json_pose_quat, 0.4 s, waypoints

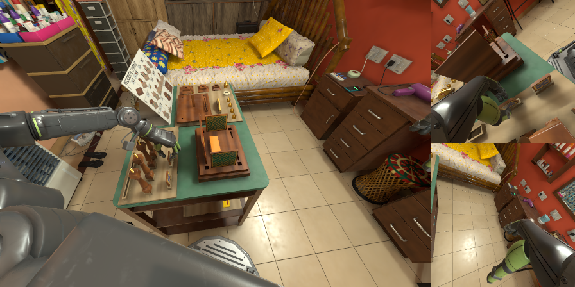R 409 -320 1118, 0 0 -100, 96 -26 0, 96, tips 15 -12 123, 21 106 124, 4 106 125, -13 107 122, -28 104 102. L 384 330 832, -5 9 -99, -43 90 10, 22, tips 15 -28 125, 23 -66 125, 6 -65 125, -10 -40 67, -21 -39 60. Base. Head 18 50. Camera 94 24 1352, 61 20 -77, 31 -95 0
{"right": {"position": [0.409, -0.320, 1.118], "rotation": [0.002, -0.795, -0.607, 0.001], "gripper": 0.096, "thumb": [0.015, -0.012, 0.123], "index": [0.021, 0.106, 0.124], "middle": [0.004, 0.106, 0.125], "ring": [-0.013, 0.107, 0.122], "little": [-0.028, 0.104, 0.102]}, "left": {"position": [0.384, 0.330, 0.832], "rotation": [0.012, 0.220, -0.974, -0.049], "gripper": 0.022, "thumb": [0.015, -0.028, 0.125], "index": [0.023, -0.066, 0.125], "middle": [0.006, -0.065, 0.125], "ring": [-0.010, -0.040, 0.067], "little": [-0.021, -0.039, 0.060]}, "base": [0.000, 0.000, 0.000], "head": [0.314, 0.874]}

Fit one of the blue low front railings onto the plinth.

{"right": {"position": [0.409, -0.321, 1.118], "rotation": [0.001, -0.794, -0.609, 0.000]}, "left": {"position": [0.385, 0.329, 0.822], "rotation": [0.012, 0.219, -0.974, -0.050], "gripper": 0.023, "thumb": [0.016, -0.028, 0.125], "middle": [0.005, -0.065, 0.126], "ring": [-0.010, -0.041, 0.066]}, "head": [0.310, 0.863]}
